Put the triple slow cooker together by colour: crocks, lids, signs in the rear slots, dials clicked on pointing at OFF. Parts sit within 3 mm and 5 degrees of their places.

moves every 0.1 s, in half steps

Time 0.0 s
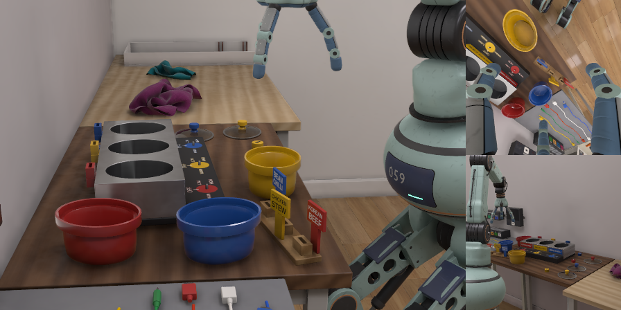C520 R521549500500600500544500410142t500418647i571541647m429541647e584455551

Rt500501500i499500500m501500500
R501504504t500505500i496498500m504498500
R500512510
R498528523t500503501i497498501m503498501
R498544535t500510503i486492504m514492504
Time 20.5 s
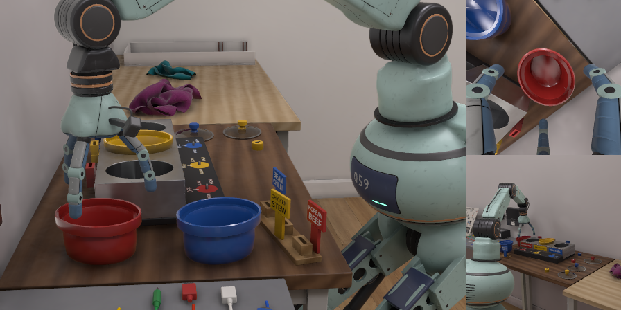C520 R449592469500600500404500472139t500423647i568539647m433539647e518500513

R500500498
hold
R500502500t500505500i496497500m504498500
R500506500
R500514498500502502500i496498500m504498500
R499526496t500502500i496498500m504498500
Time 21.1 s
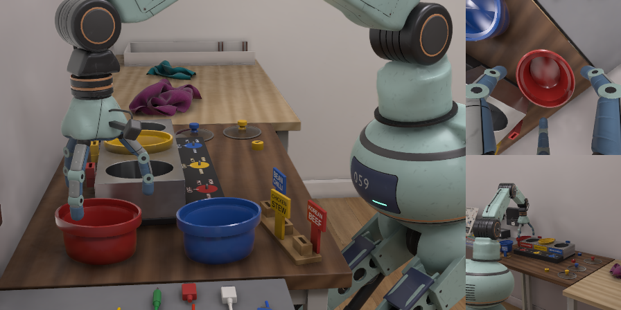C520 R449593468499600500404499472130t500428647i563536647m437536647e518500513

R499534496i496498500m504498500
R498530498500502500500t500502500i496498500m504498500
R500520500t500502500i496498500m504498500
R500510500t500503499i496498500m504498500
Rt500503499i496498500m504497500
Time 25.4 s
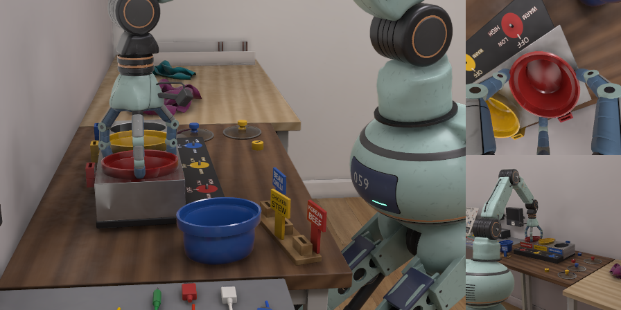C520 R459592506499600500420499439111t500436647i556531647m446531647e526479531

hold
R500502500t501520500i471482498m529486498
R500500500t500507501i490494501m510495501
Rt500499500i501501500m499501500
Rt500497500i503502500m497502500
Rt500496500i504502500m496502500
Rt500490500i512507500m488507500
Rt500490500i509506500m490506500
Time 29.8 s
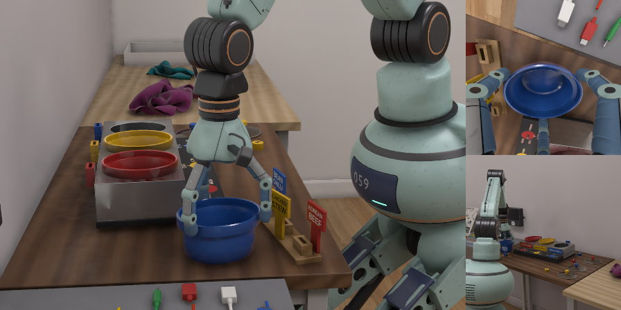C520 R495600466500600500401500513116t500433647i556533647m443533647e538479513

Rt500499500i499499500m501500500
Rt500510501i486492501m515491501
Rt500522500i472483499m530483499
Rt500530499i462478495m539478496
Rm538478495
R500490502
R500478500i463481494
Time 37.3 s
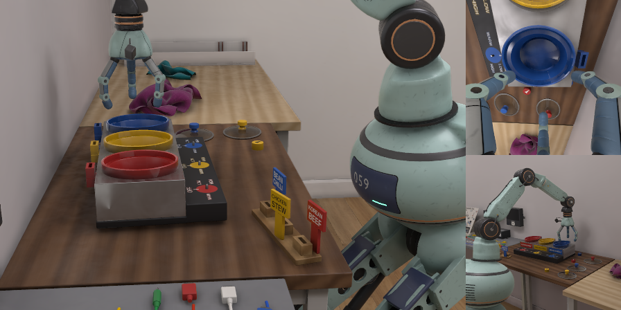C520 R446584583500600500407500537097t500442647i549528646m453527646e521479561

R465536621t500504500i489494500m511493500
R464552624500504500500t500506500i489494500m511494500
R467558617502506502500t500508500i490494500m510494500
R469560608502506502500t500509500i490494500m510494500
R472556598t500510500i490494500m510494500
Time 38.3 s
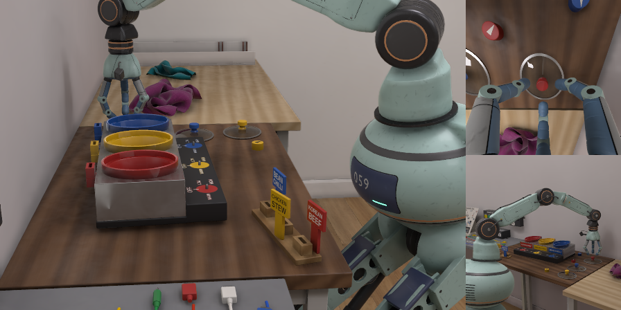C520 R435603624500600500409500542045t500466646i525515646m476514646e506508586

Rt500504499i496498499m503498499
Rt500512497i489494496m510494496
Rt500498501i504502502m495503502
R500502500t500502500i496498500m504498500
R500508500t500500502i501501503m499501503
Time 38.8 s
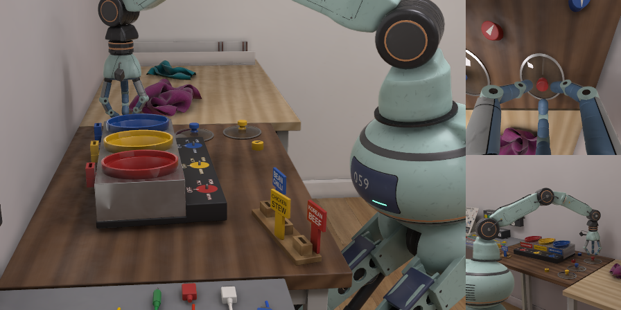C520 R435603624500600501409500542031t500472645i518511645m482511645e506508586

R500518502t500501501m500500502
R502528502t500502502i499499502m501500502
R502526502498502500500t500503501i497498501m503498501
R500520500t500504500i496497500
R500512500t500506500i495497500m505497500
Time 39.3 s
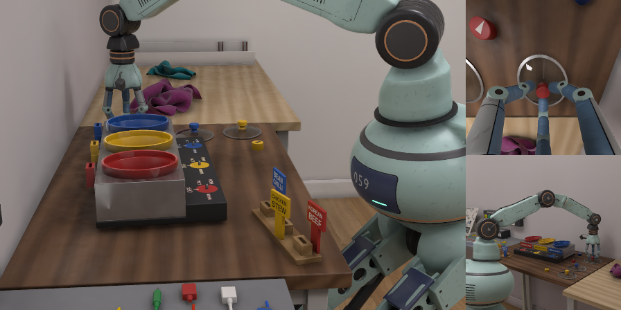C520 R435609624500600500410500543024t500477647i515509647m484509647e505511587

Rt500506500i495497500m502499500
Rt500505500i500500499m500500499
Rt500503498i495497497m506497497
Rt500509495i487492492m514492492
Rt500511494i483490490m518490490
Rt500512495m516490491
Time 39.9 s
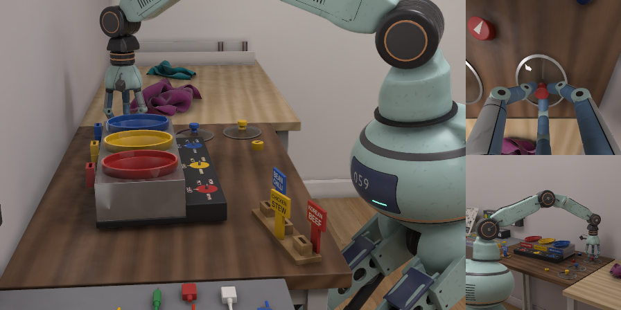C520 R435609624500600500410500543018t500480646i513507646m486508646e505511587

Rt500512495m516491491
R500494500i483491491
R500486500i483491490m517491491
R501466494500498500500t500513494
R503446483500494500500i483490490m518490490
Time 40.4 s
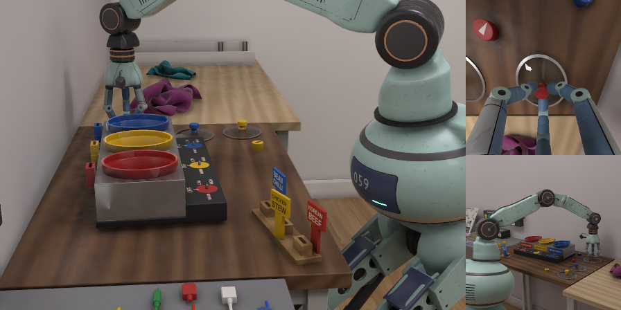C520 R435606623500600500410500543018t500480646i513507646m486508646e506509586

R508426460500486500500t500514493i481490489m519490489
R515416433500480500500t500516492i479489487m521488487
R520414412500474500500i479488487
R522422399500468500500
R523434391500466500500
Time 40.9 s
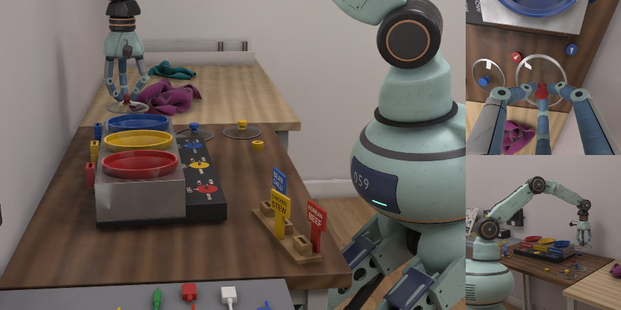C520 R439585604499600500403499523017t500481646i512507646m486508646e514489573

R526450384500464498500
R527466378500462498500
R526484376500462498500
R526494376500462498500
R526498376500462500500
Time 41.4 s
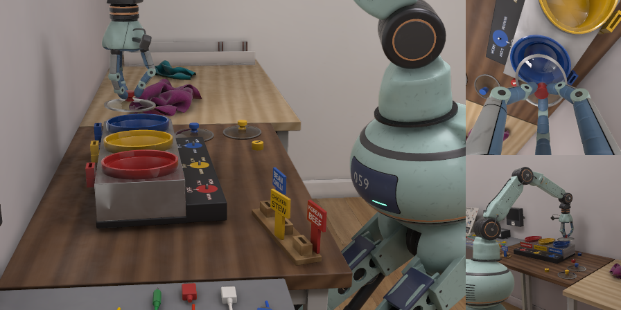C520 R446578572500600501401500488017t500481646i512507646m486507646e523477557

R527498378498462500500
R527498378498462500500
R527498378500462498500
R526500376500462498500
R526504376498460500500
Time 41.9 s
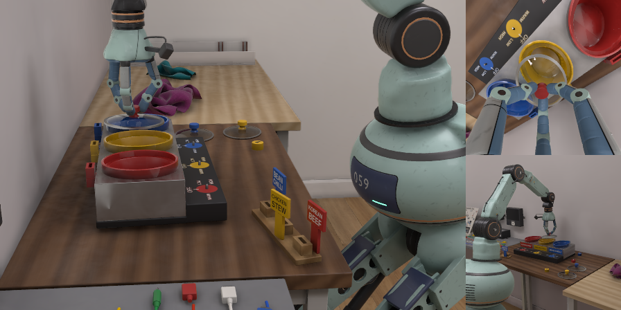C520 R453578538500600501411500454017t500481646i512507646m486507646e529473544

R527508378498462500500
R526512384500464498500
R523514395500468498500
R519512416498474500500
R511508445498482500500
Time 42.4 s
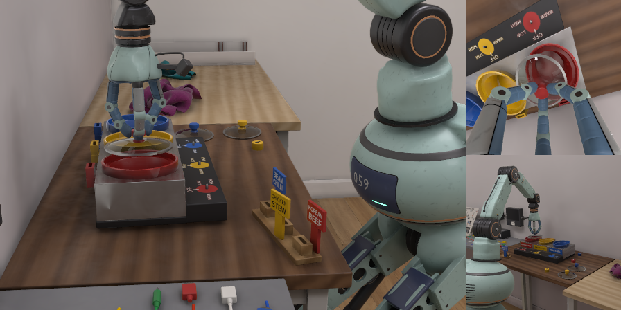C520 R459581509500600501430500429017t500481646i512507646m486507646e530475534

R506504473498490500500
R502500489
Rm522489487
hold
hold
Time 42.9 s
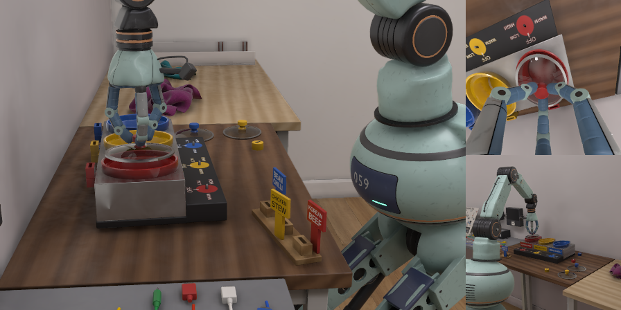C520 R460582505499600500433500426017t500481646i513507646m486508646e530475532

R500504500
R500508498500498500500
R500516498
R500522498500498500500
R500520498
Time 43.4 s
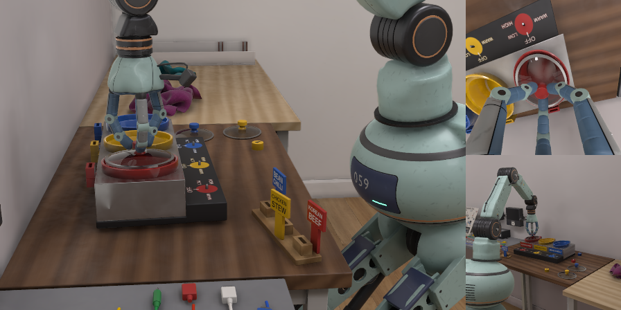C520 R459585505499600500434500425017t500481646i513507646m486508646e529476532

R500512500
R500504500
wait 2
Rt500509496i489494494m511494494
Rt500501500i499500500m501500500
Rt500498500i502501500m498501500
Rt500496500i503502500m497502500
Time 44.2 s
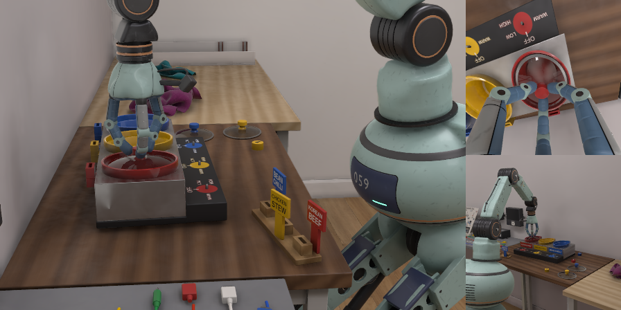C520 R459587505499600500434499425021t500479647i514508647m484509647e528477531

Rt500489499i512507499m490506499
R500498500t500489500i512507500m489506500
R501490504500502500500t500495500i509505500m492505500
R500478512500504500500
R504464534500514500500
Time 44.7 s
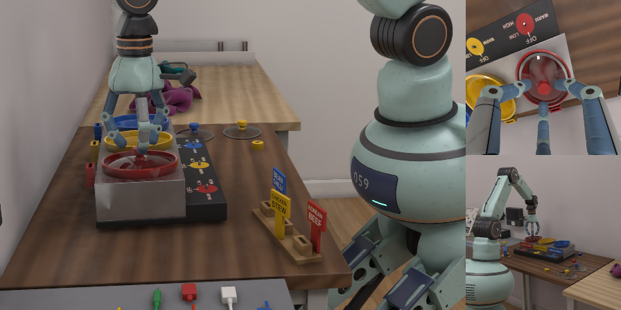C520 R460583506499600500432499426043t500470646i525515647m475515647e529476532

R508456560500524500500
R513466591500538500500
R517482615500548500500
R519494627502552498500
R517498629502552498500
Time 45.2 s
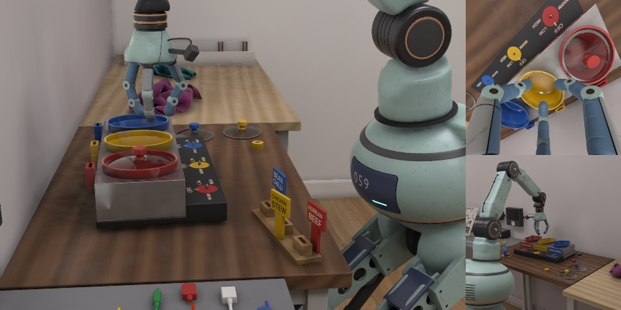C520 R464577534500600500409500459043t500470646i526515647m474515646e536468542

R518500633502554500500
R520500633502554500500
R519500631500554500500
R517502631500554500500
R517510631502554500500
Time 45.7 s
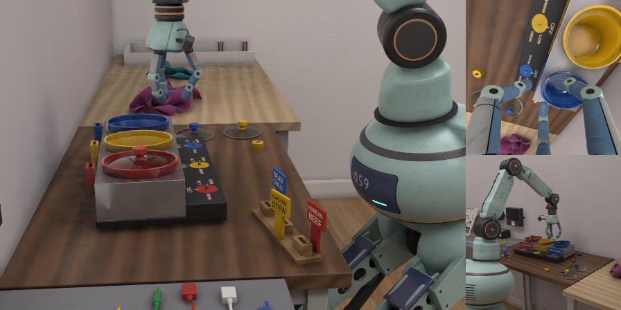C520 R469577570499600499400499508043t500471646i526515647m474515646e539465554

R517520629502554500500
R517536627502552500500
R517550625502550500500
R516564621502548500500
R515570615502548500500
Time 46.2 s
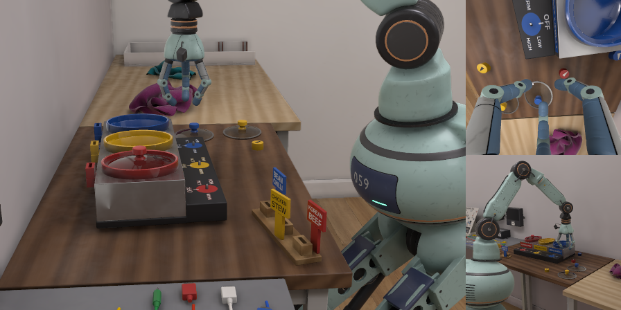C520 R474590604499600499415500553043t500471646i526515647m474515646e532470567

R516570609502546500500
R514562599502540500500
R510546573502530500500
R505528546502518500500
R503514520502508502500
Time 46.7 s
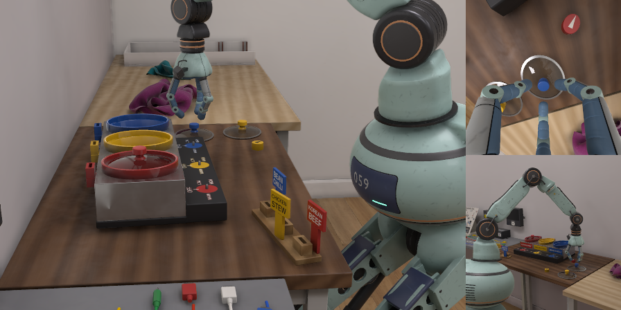C520 R477602624500600500434500575043t500471646i526515647m474515646e525479582

hold
R500500500500500500500
hold
hold
R500506498t500504500i496498500m504498500
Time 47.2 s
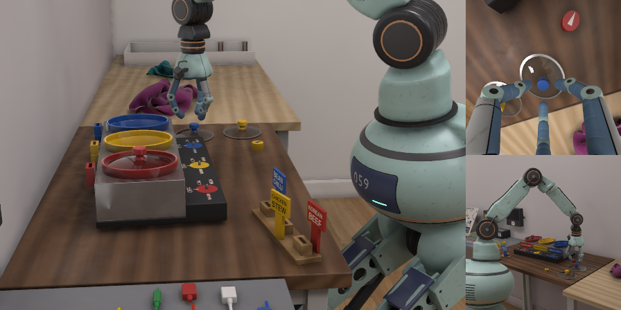C520 R477602624499600500434499575043t500471646i526515647m474515646e525480582

R500514500
R500524502t500504500i496498500m504497500
R500530502t500504500i496498500m504497500
R500526500t500504500i496498500m504497500
R500518500t500504500i496497500m504498500
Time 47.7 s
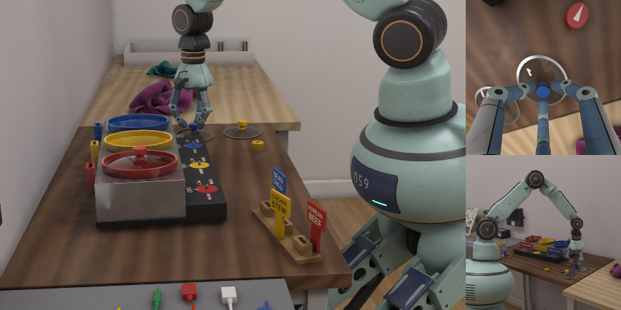C520 R477609624500600500434500575029t500477646i520512647m480511647e522483584

R500508500t500504500i496497500m504498500
Rt500504500i496497500m504498500
Rt500504500i496498500m504498500
Rt500504500i495498500m504498500
Rt500499500i499500499m501499499
Rt500506497i491495495m509495495
Rt500512494i483490490m517490490
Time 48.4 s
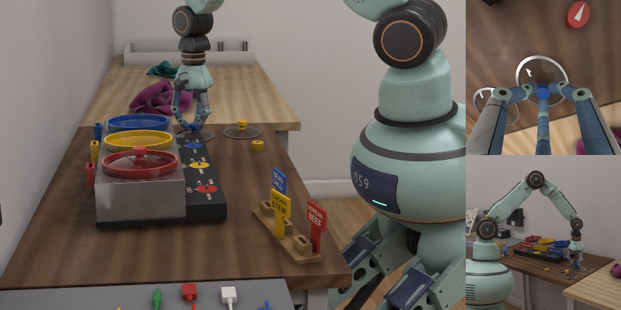C520 R477609624499600500434500575019t500482646i515508646m485509646e522483584

Rt500517491i479488486m522488486
R500490500t500516492i480489487m521488487
R498476498
R494454489500492500500
R488434474500480500500i481489488
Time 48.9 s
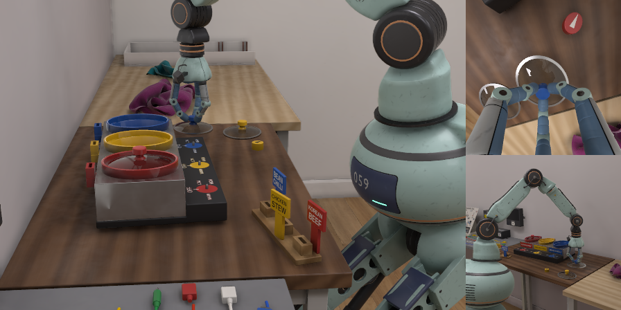C520 R476602622499600500431499572017t500483646i514508646m485508646e524481582

R478420451500462500500
R467414433500446500500
R458420416500432500500
R454432404500424498500
R453452398500422498500
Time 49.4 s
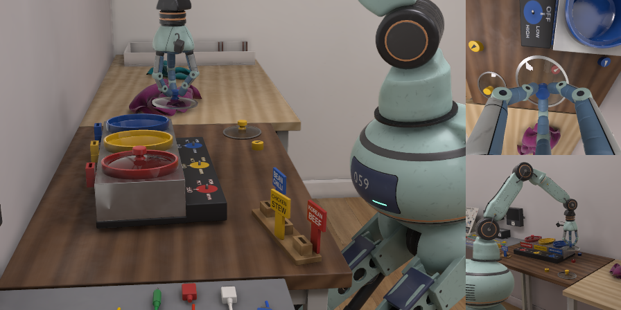C520 R466582601500600501403500523017t500483646i514508646m485508646e530472569

R451470399500420500500
R451488397500418500500
R453500400500422500500
R457508410498428500500
R463510421498436500500
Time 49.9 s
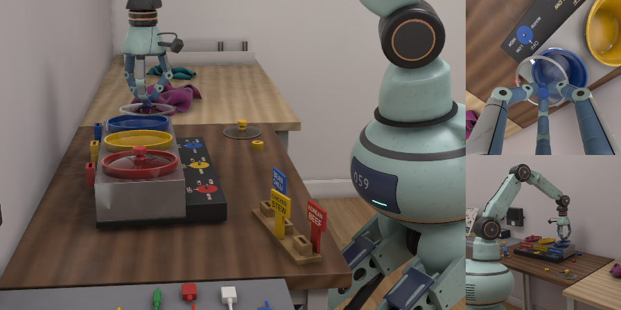C520 R453581575500600501412500453017t500483646i514508646m485508646e527473559

R474506443498456500500
R484502466500474500500
R493502485500488500500
hold
hold
hold
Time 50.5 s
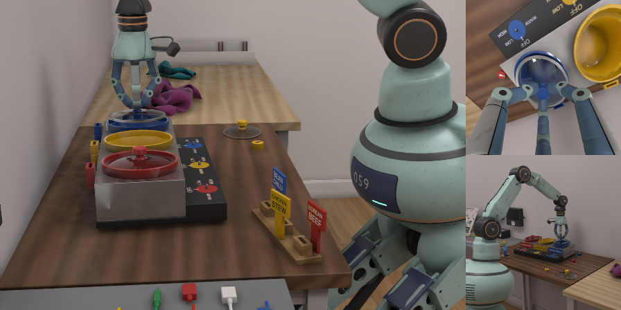C520 R450582569500600501422500438017t500483646i514508646m485508646e524475556

hold
R500504502
R500508502500498500500
R498516502
R498520500
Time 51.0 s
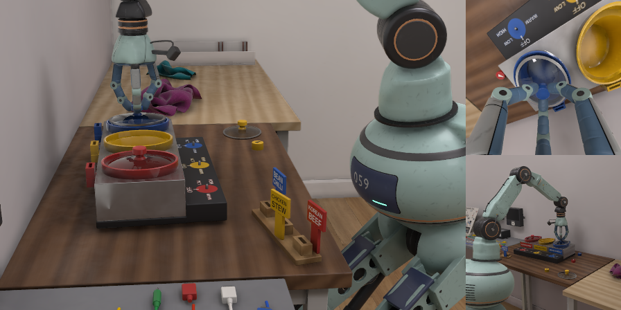C520 R450585569500600501422500437017t500483646i514508646m485508646e523476556

R500518500
R502512500
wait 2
Rt500512494i485492492m515491491
Rt500504499i495497498m505497498
R500498500t500499500i501500500m499500500
Rt500497500i503501500m497502500
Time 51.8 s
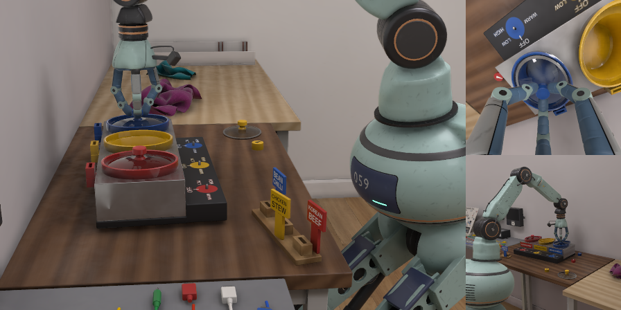C520 R450586569500600501422500437020t500482646i515508646m484509646e522477556

Rt500495500i504502500m496502500
Rt500489500i510506500m490506500
R503492504t500491500m492505500
R508484509t500495500i506504500
R520474523500498500500
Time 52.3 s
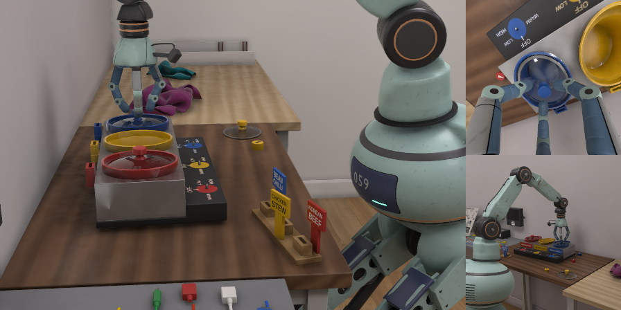C520 R451585570500600501422500437041t500471646i525514646m475514646e524476556

R537470541500496500500
R557478562500494500500
R572490577500492500500
R579498586500492500500
R582502590500492500500
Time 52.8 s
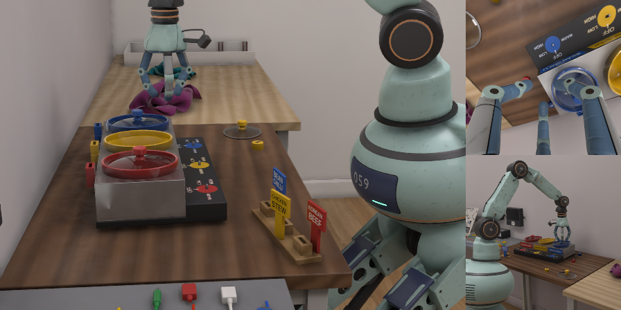C520 R467580587499600500426499433042t500471646i525514646m475515646e534468561

R582508590500492500500
R582518590502492498500
R581532586502492498500
R579546584502492500500
R574556581500492500500
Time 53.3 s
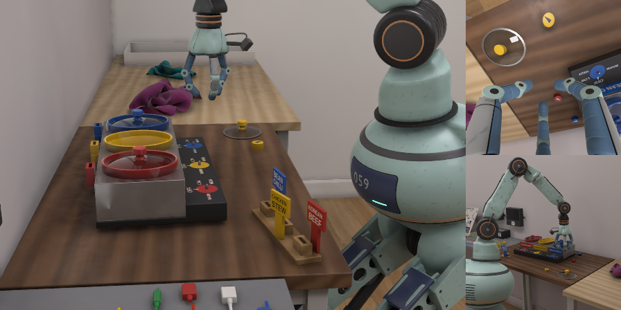C520 R489587611499600500431499427042t500471646i525514646m475515646e539466570

R572562577500492498500
R567560572502494498500
R559554565502494500500
R544540547
R527524530502498500500
